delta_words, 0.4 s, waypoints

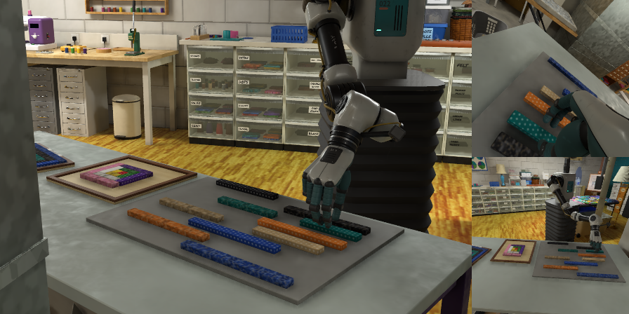R 187 434 1105, -1 100 -2, -64 -2 -77, 26, tips 15 26 124, 24 67 126, 6 67 125, -10 40 66, -21 39 60. Base. Camera 1316, 0 27 96, 100 0 0

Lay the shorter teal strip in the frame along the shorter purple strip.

R right 1 down 15 cw 1 close 1t499501500i500500500m500500500r500500500l500500500 B500500500
